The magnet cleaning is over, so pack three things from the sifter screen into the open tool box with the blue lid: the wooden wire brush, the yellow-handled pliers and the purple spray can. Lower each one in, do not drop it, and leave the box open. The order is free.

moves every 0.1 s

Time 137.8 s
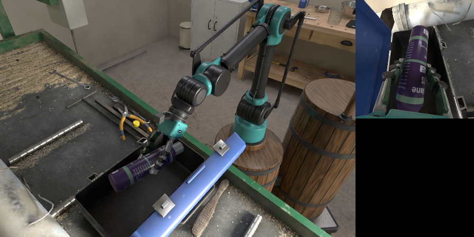C540 R478649376449572453438506578058

R511503488509486508500
R510502489508487507500
R508501491506490505500
R506500494504493504500
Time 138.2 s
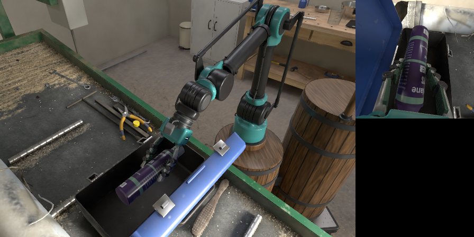C540 R481651371450573453425492566058

R504499498502496502500
hold
R501497501
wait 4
R501497502
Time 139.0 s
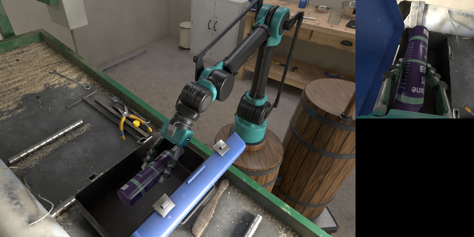C540 R482651370451573453424490564058

hold
hold
hold
R499509502
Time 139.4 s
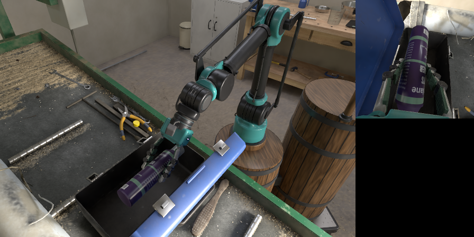C540 R482651370451573452424490564058

R497523503
R495535505500501501500
R494542506
R494545506
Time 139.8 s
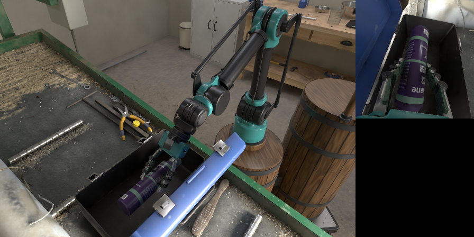C540 R479669372449572453424489564058

R494544506
R496536505
R497527504
R499518504
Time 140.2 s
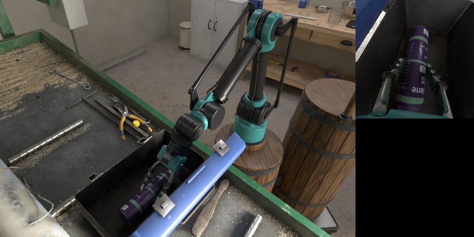C540 R477684374450572453424489564058

R499512503501500499513
R500505502
hold
hold
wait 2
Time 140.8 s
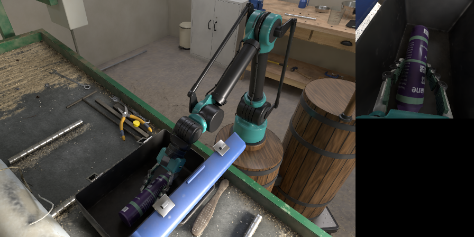C540 R477687374450573453424490564058

hold
hold
hold
hold
hold
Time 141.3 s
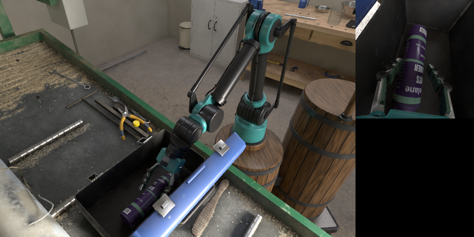C540 R476687374450573454424489564071

hold
R502488500
R504476499
R505466499
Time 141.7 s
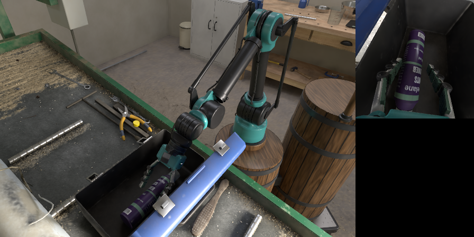C540 R477682374450573454424489564071

R506459500499500501497
R505453505500499501497
R503451511501497500492
R496455522501494500500
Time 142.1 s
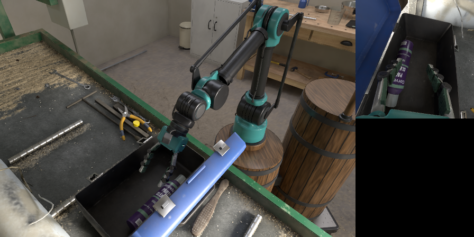C540 R479661377452574453422489562065

R490461532501491500487
R486467539502489500500
R483472541503488500492
R481476543503487501500
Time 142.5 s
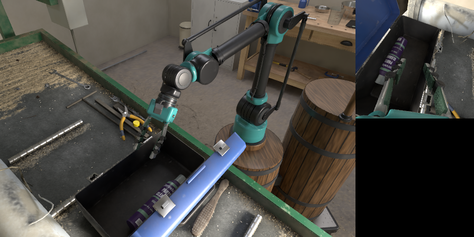C540 R472647393461576448413487547050

R481480544503487501494
R480485545503487501500
R479490546504487500497
R478495547504487500500
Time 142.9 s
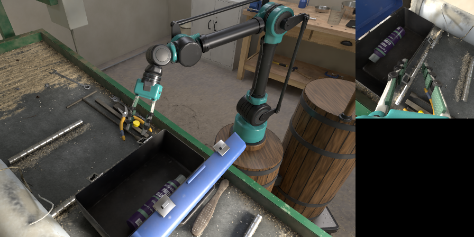C540 R463642413472579445405485528043

R478500547504487501500
R478503546504487501500
R478506545504487501500
R478510545504487501500
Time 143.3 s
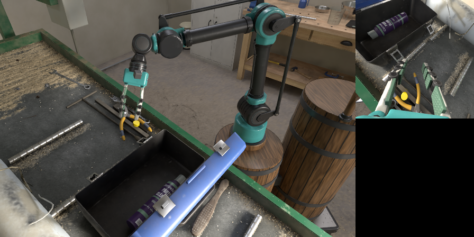C540 R453644433482581444402483507043

R478512545504487501497
R479513543504488501500
R481513540504489501500
R485511531503491501500
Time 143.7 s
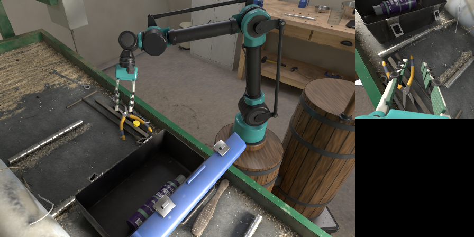C540 R444650451490583445402481489040

R490507521502494500500
R494504512502497500500
R497501506501498501500
hold
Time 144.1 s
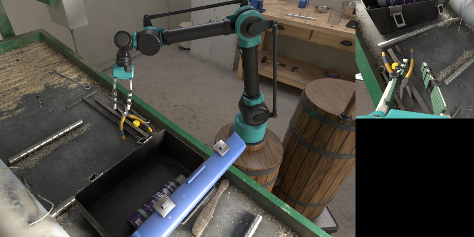C540 R441652456493584446403481484040

R501499501
hold
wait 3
R501499499
R501499498
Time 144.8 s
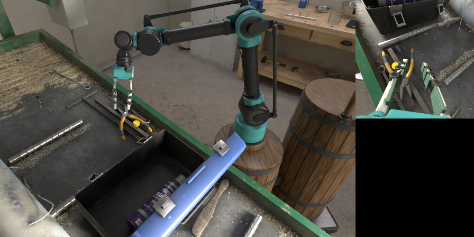C540 R441652456492584446403481484040

hold
hold
hold
R499509500500502498500
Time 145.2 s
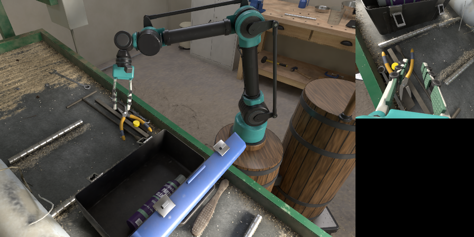C540 R441652456492584446403481484040

R497521500500503497497
R496530500500504496500
R496533500501504495500
R496530499501503496500
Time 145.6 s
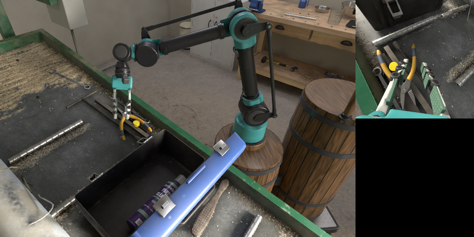C540 R439666455495585447401488490037

R497524499500502498500
R498518499
R499512499
R500506499
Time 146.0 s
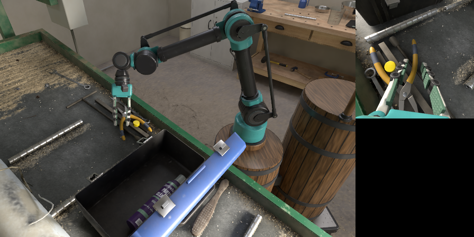C540 R438674455495584447401489491037

hold
hold
R501498500501500500463
hold
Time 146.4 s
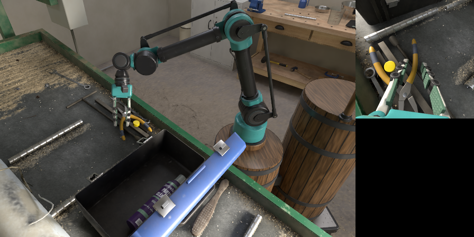C540 R438674455495585447401489491037

hold
hold
hold
hold
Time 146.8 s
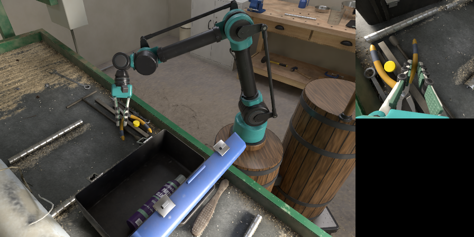C540 R438674455495585448401489491015

hold
hold
R503486498499501499500
R505473496499503498500
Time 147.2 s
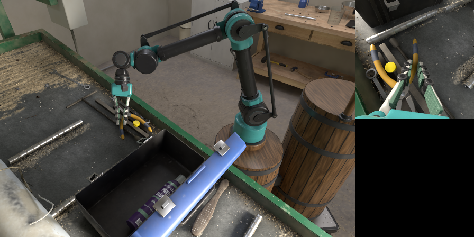C540 R438670454495585447401489492015

R507463492498507496500
R508460486497511494500
R510467478496514492500
R512477472495516491500
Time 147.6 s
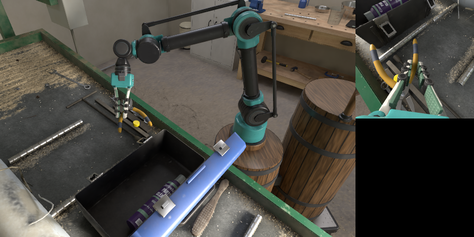C540 R442656447494583444401499510015

R513484469495516491500
R514486467495516491500
R513487467495516490500
R513487467495515490500
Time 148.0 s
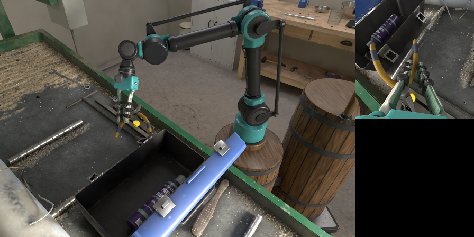C540 R447651433491580441407514534015

R512488466494515490500
R513488465494515490500
R513488464494515490500
R513489461494515489500
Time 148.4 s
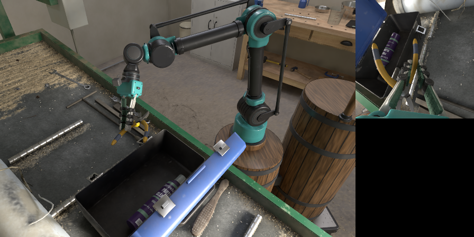C540 R452647417488577437421531552015

R512491456494515489500
R512493452494514490500
R511496448495512491500
R509499447495511492500
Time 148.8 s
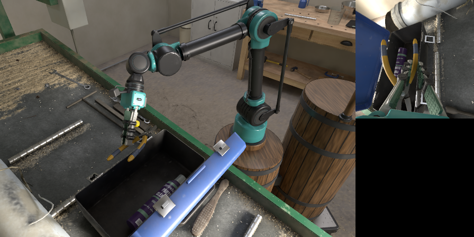C540 R457645395486574434438545564015

R507503446496508494500
R505506447497506496500
R503509449498503497500
R501510452498501498500
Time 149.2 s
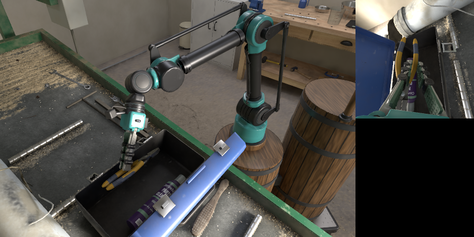C540 R459649372485573433447551567015

R500509463
R500506476
R500502490
R500499498
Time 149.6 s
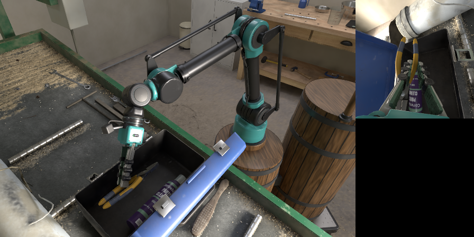C540 R459652362485572433447552567015

hold
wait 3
R501497503
R501497504
hold
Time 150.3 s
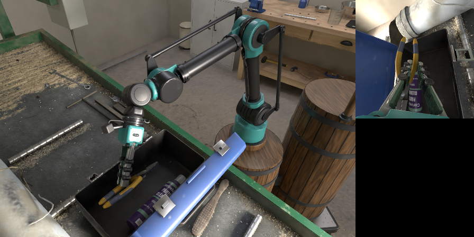C540 R459652363485572433447552567015

hold
R500501501501500504500
R499506501503500509500
R498510501506500513500
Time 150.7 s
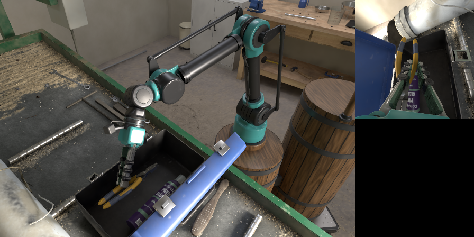C540 R458654363481573434443547568015

R497512502508499515500
R497512502510498515500
R497513502511498514500
R497513502512499513500
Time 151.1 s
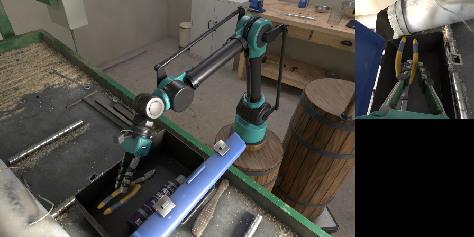C540 R457660363467575443435526571015

R497513502512498513500
R497513502513498512500
R497515502514498510500
R497525503512498508500
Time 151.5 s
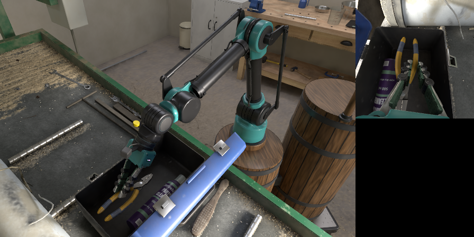C540 R454668364453578458430496571015

R496535504509498505500
R496535506
R497530505501500500500
R498521504
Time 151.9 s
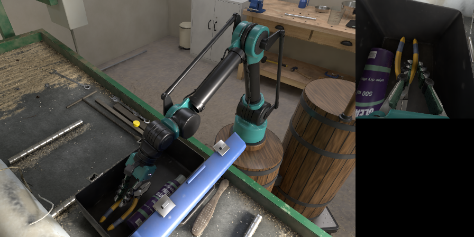C540 R452683365449578464429486569015

R499514503501500500513
R500506502
hold
hold
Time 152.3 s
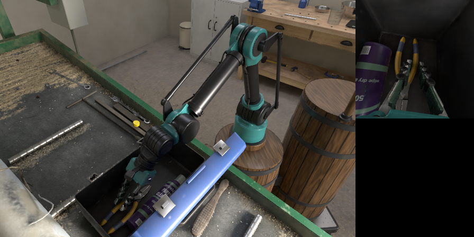C540 R452688366449579465429486569025

hold
hold
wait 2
R502486500
R504473499
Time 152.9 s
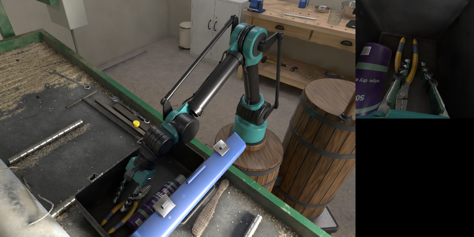C540 R452686366449579465429486569028

R506462499
R508455500
R513451504
R519451510500500501500
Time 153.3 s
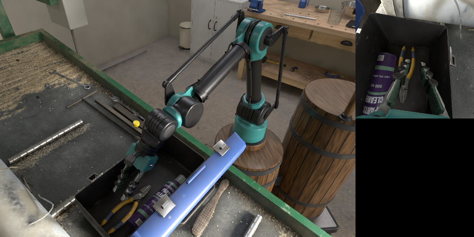C540 R456668366450579465429486569028

R529460519
R538471527501500502500
R542481532
R544488533502500502500
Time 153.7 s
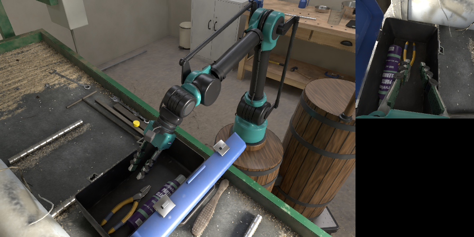C540 R470655376448578466430484569028

R544491534
R544492535502499501500
R545493535502499501500
R545493534502500501500
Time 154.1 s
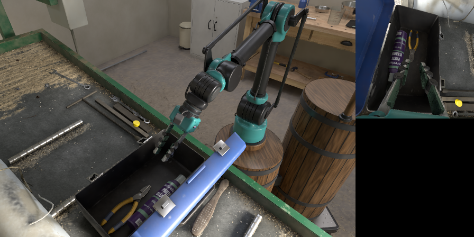C540 R489651391446578468430480568028

R544493534502500501500
R544493534503500501500
R545493533
R546494530502500500500
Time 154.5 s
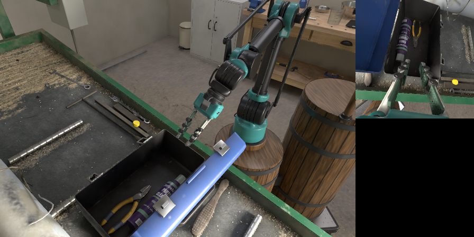C540 R508649406445578470430477568028

R549497522503500501500
R552500512503500501500
R553505499503499501500
R552509487503499501500
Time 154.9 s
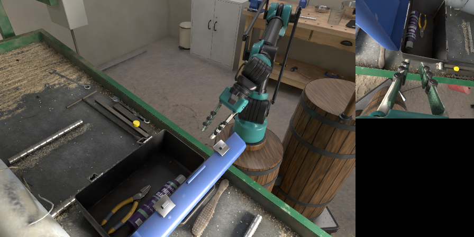C540 R530649412443578473430473566028

R549512476
R546514469502500500503
R541517464503500500500
R534520460503499500512
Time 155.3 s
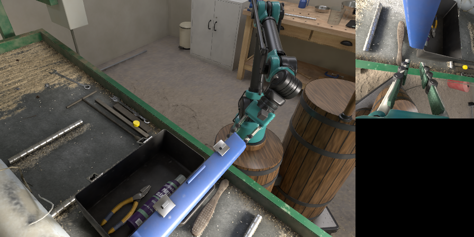C540 R548654403442577475431469566028

R521524457503499499500
R507528455503499499515
R493529456503500500500
R483527461502500500511
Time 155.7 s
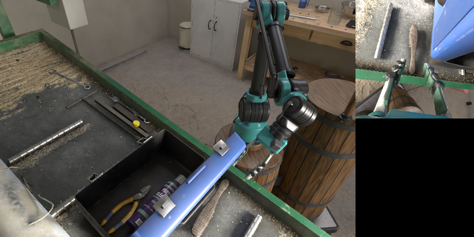C540 R554667382441578479431465564051

R482521470501499500500
R486515480501499500500
R492508489
R496503494
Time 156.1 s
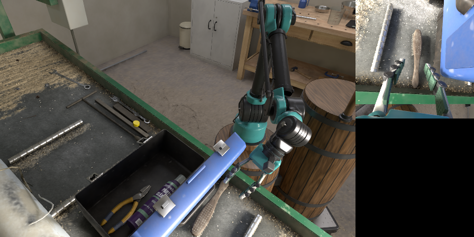C540 R547675372441578480431464563056

hold
R500500500500500500503
hold
hold
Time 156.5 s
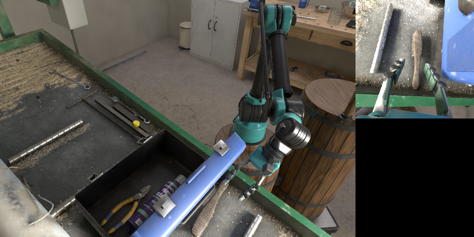C540 R547676372441578480431464563056

R501498501
hold
hold
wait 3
R501499500
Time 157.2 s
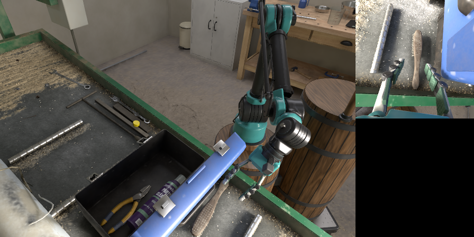C540 R547675372441578480431464563059

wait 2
R500499501
hold
R499501500
R492509499
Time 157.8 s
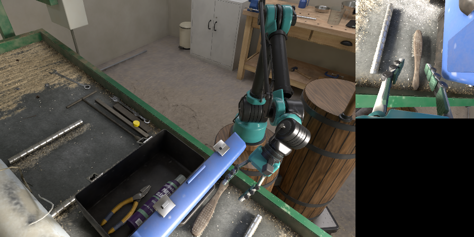C540 R547676371441578480431464563059

R483518498500500500497
R476526497
R474529495500499500500
R475527496
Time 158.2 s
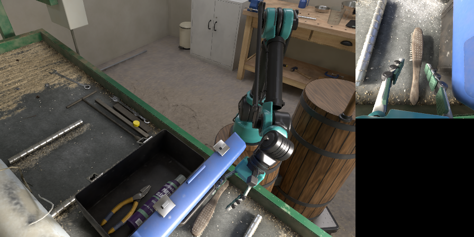C540 R536688369441578479430464562059

R479523497
R484517498
R489512499
R495505500
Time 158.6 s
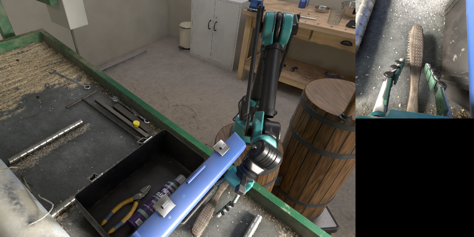C540 R530696368441578479430464562056

hold
hold
R501499501500500500460
R501499501500500500460
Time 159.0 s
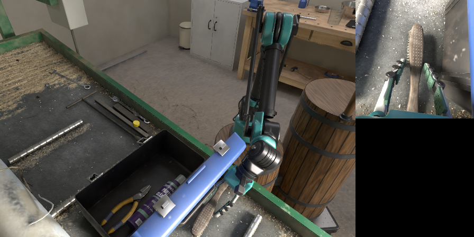C540 R530696368441578480430464562046

R500498501500500500460
R500498501500500500460
hold
hold
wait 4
